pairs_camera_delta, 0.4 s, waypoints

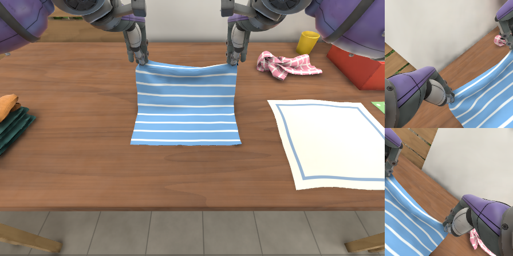R 99 -170 444, -2 56 83, -12 -82 56, 0, tips 14 41 124, 22 48 125, 4 49 125, -13 47 122. L -124 -170 443, 2 56 83, -12 82 -55, 0, tips 16 -43 125, 21 -52 126, 4 -49 127, -13 -47 122. Base. Head 0 49. Camera 350, 0 -66 -75

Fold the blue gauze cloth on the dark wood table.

R: position x=+0 y=-1 z=+34 rotation rx=+0.1 ry=+0.4 rz=+0.6 grip=+1 thumb thumb_x=+2 thumb_y=+14 thumb_z=-5 index index_x=-1 index_y=-8 index_z=-3 middle middle_x=+0 middle_y=-4 middle_z=-2 ring ring_x=+0 ring_y=+1 ring_z=+0 | L: position x=+0 y=-1 z=+33 rotation rx=+0.0 ry=-0.3 rz=-0.4 thumb thumb_x=+1 thumb_y=-14 thumb_z=-5 index index_x=-1 index_y=+9 index_z=-3 middle middle_x=+0 middle_y=+6 middle_z=-3 ring ring_x=+0 ring_y=+0 ring_z=+0 | base forward=+0 left=+0 turn_left=+0.0
